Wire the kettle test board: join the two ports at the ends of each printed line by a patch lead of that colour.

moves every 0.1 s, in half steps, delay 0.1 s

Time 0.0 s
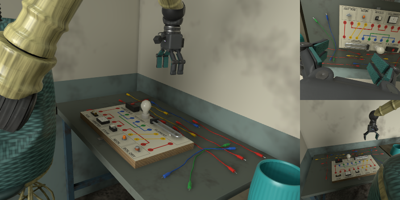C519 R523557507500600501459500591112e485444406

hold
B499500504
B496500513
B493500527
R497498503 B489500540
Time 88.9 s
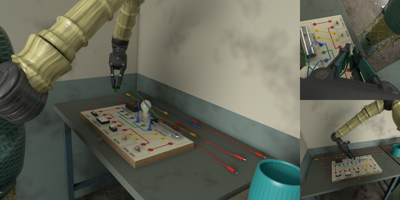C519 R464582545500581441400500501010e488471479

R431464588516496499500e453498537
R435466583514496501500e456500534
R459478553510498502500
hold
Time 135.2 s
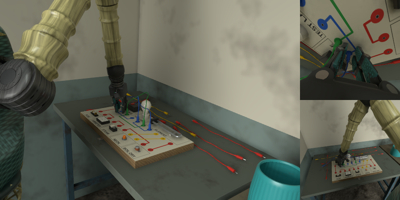C519 R468625577509595530404501527024e452463506

hold
R496480493491500502500
R494458481484500506500
R494438473478500506500e577474433
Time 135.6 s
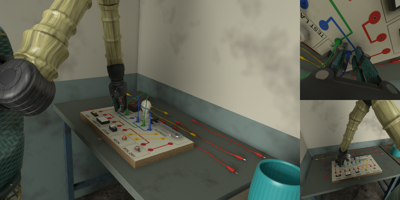C519 R468622576508596526404501527024e455463504

R492426467473500508500e576478429
R489418467468500510500e567480431
R486416467468500510500e554484441
R489424470471500507500e538488455
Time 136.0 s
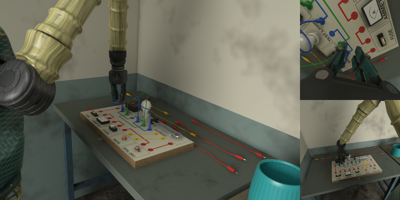C519 R466607569502600507404500527024e469457490

R491442475476500506500
R496468487486500505500
R499488496
hold
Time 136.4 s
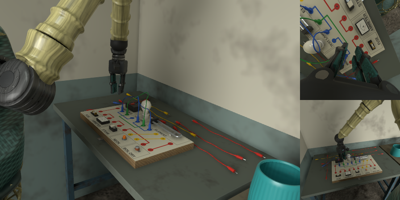C519 R465597564498600494404500527024e475455482

R497500500
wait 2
R500500500
R500502500
hold
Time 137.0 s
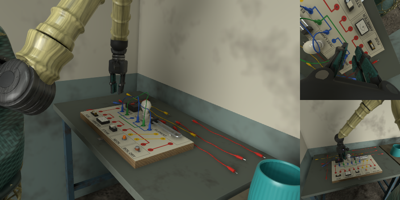C519 R465597564498600494404500527024e475456482

hold
hold
R496494514484514501500
R492488534470530503504
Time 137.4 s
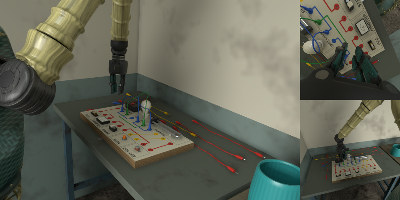C519 R465597564498600492404500528024e475456483

R487496560463544504500
R485504576459554505507
R485508586457560509500
R486512593460562512506e500604599
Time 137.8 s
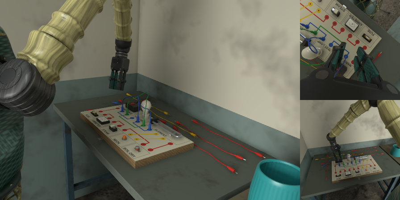C519 R462596578487594467419509558034e470465499

R488512597464564514500e512612588
R486510596467566517507
R486508596469566522500
R486510596472566525505
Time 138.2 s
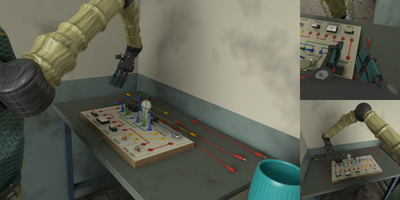C519 R460597598458580457452521585047e471488518

R488512594476568527500
R488516594479568530505
R488530594483568532500
R488552591486568532500
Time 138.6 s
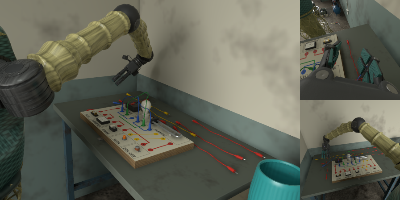C519 R457600618426561472490531595058e477511527

R490572582488562529500
R492582566493552525500
R495578548498538518500
R497562532499526511500
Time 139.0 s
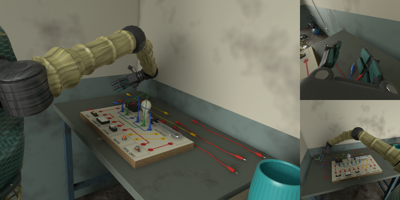C519 R455615634410544501521539590058e484531530

R499534517500514506500
R498512504
hold
hold
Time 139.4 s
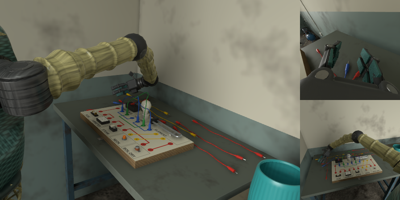C519 R455621637409540509526541588058e485539530

hold
R503508495511498501493
R506514489525494501479
R509522484537490502500
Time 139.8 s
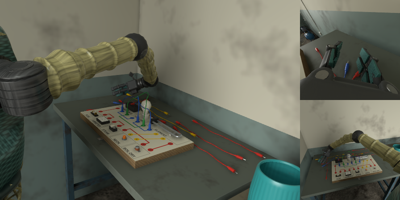C519 R455623637409540510525536590044e486539530

R512528481544486504489
R511532479544486507500
R511532482538486506500
R506534489524490506500
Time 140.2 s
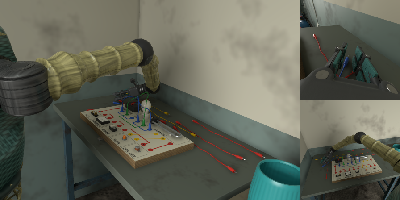C519 R458629633407533512516507599026e493544526

R502530496510496502500
R499520499
hold
hold
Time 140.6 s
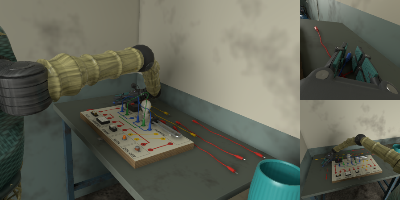C519 R458633632406531512512499599025e494550526

hold
hold
hold
R500508500499500499490
R500508500499500499490
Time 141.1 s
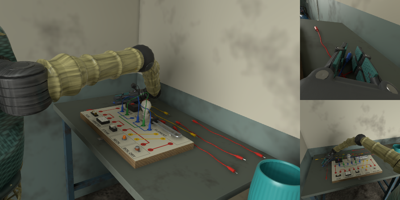C519 R458633632406531512512499599025e494550526

R500508500500500500490
R499508501500500500492
R499508501499502499492
R500506503499502499494
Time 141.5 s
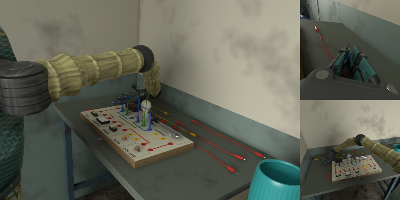C519 R458633631405531512512499599011e494550526

R499494501499500499494
R499472499499498496494
R498446480499492487500
R496430450499480474500
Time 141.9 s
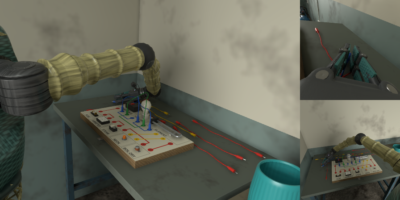C519 R458630631406533511511500599011e494548525

R493430423499468460500e491362478
R492438408501460450500e477348475
R494442401504458445500e459340472
R494442398507456445500e441336467
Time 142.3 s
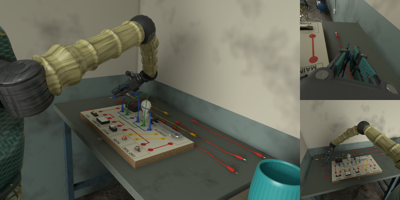C519 R457616615419559492489498599011e493520521

R496442399511456447500
R497444401516456448500
R501446400520456447500
R511448399526456448500
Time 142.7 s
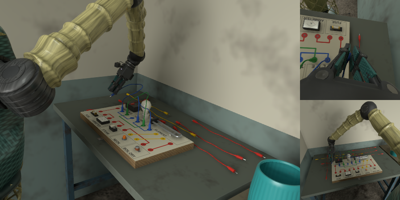C519 R456605593452585480459498591011e480486512

R527454401530454449500
R546466405534454451500
R564478410538454455500
R580490418542454460500
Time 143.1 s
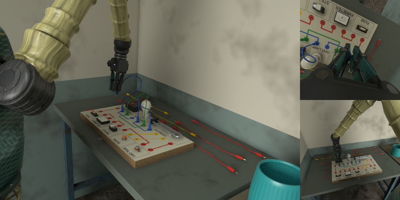C519 R463597573491599493431499572011e463458494

R586504425543456464500
R579530435540462470500
R561556451532470479500
R531580475516484488500
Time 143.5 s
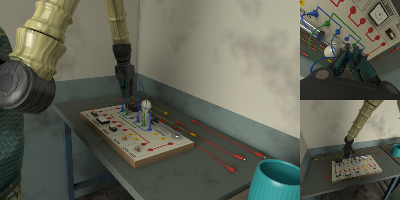C519 R480600557512596524412499548011e456445479

R512592492
R500580500500500497500
R499554501
R500524497
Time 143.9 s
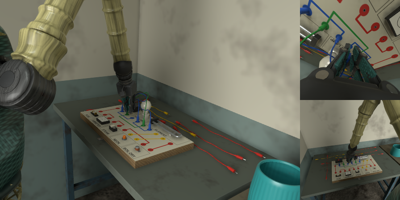C519 R482617556515595529410501544011e454452492

hold
hold
hold
hold
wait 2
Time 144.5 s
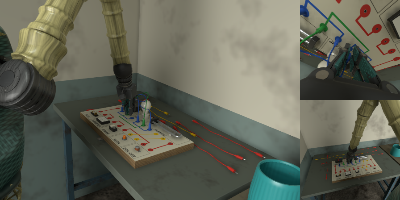C519 R482619556515595529410500544011e453455495

R500504500495500497500
R500506503489500491500
R498512504489500491500
R499514501
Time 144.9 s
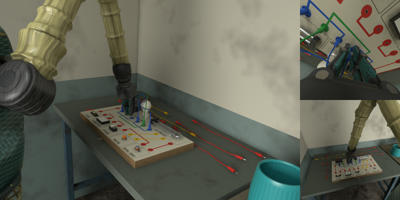C519 R482620556518595524410506544011e449455498

R501514499497500497500
R501514499
hold
hold
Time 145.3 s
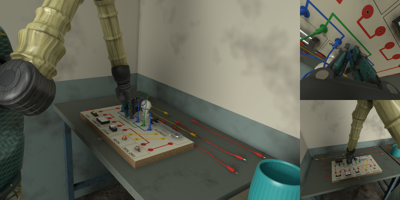C519 R482623556520595523410508544011e445458502

hold
hold
R500508500
R500512500499500501500
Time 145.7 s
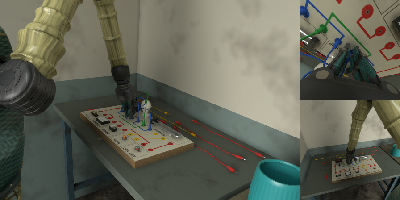C519 R482623556520595523410508544010e445458503

R500516500
R500518500497500503500
R500522503
R501524501496502501500
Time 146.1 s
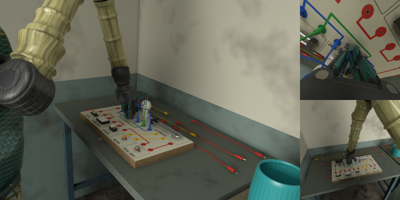C519 R482624556519595523410508544011e446459504

R501520501
R501518501496500501500
R500512500
R501506499497500500500
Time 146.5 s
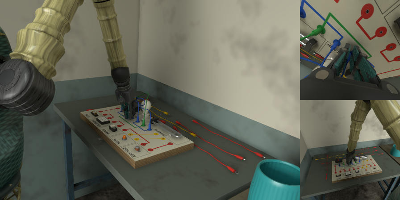C519 R482625556520595523411508544010e445460505

R501502499
R500500500500500500513
hold
hold
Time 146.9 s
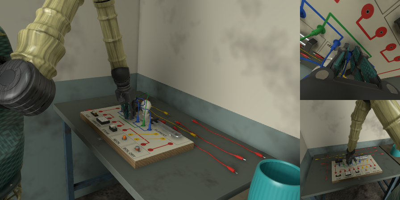C519 R482625556520595523411508544023e445460504

hold
hold
hold
R496476493493500504500
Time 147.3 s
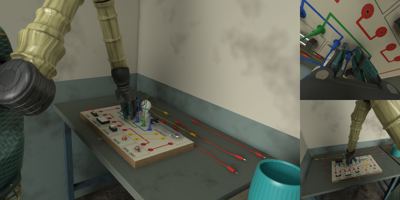C519 R482625556520595523411508544024e445459504

R492452483485500508500
R490428474477502510500e571454415
R486416469471504513500e577458407
R485408468468502515500e570464408
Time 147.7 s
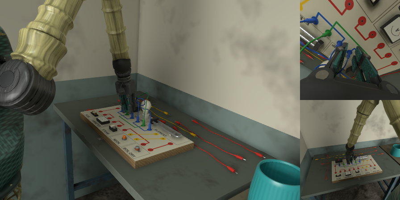C519 R481614552514598511411508544024e453453493

R485408468469502517500e555472418
R487416474472506514500e540482440
R492432485477508513500e528492462
R496462493485506508500e517498482
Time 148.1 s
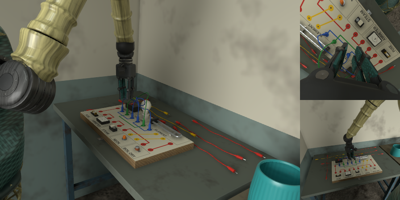C519 R478595546504599490411508545024e464447476

Re507500496
hold
hold
R501468501490508507500
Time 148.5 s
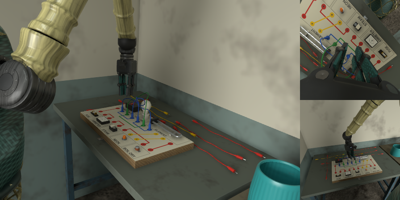C519 R478593545501599486412508547024e466446474

R507438505479520513500
R517426519476538519500
R528434537475554520504
R535456552476562524500
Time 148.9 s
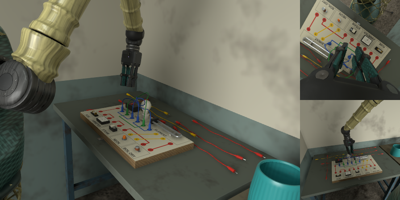C519 R480580548487596474422506562024e470447473

R539478556479566527508
R542494556481566530500e575562530
R541500555486566532504
R541502557491566532500
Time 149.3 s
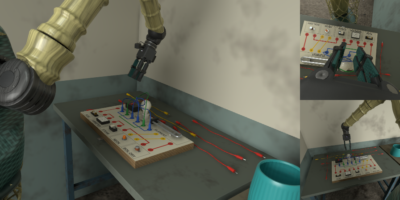C519 R488576560456586474458505591035e481457479

R541502557495566534504
R539502559499568535500
R542504559504568534504
R543504560508568533500
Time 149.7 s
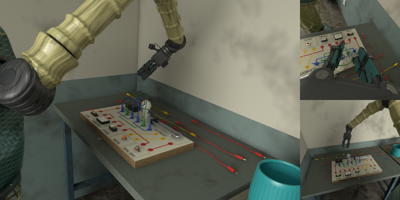C519 R497576572429571500504503600043e497469479

R542504562511568533504
R541514560515568532500
R542530559518566529500
R541560552519560524500
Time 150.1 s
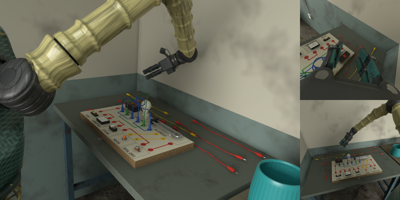C519 R506578585425551542549501587049e511478471

R536588546517552519500
R528606537516542515500
R518614529512534511500
R502608536510524505500
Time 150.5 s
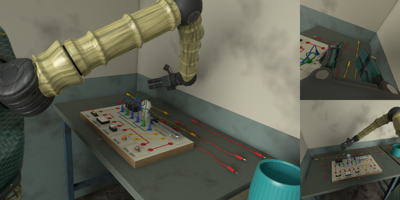C519 R513597594438535570575501566049e527497464

R483602550508518503500
R464584565504512502500
R454568568
R454548560
